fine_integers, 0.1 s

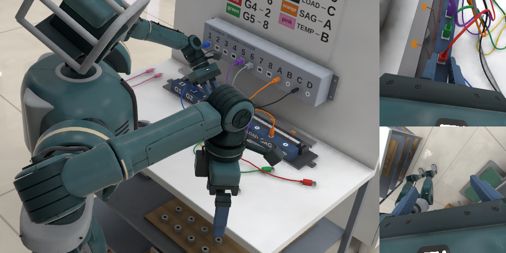R 312 -366 411, 0 0 -100, 0 -100 0, 110. L 433 563 65, 47 -51 -72, -74 -67 -1, 24. Base. Camera 171 -1109 1090, 9 82 -56, 100 -5 8
31165,-36598,41108,-31414,-17,-2,11000,43277,56281,6454,24349,-10857,9837,2441,0,0,0

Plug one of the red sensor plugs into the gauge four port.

31158,-36587,41171,-31419,-18,-4,11000,43343,56180,6857,24392,-10873,9821,2737,0,2,0
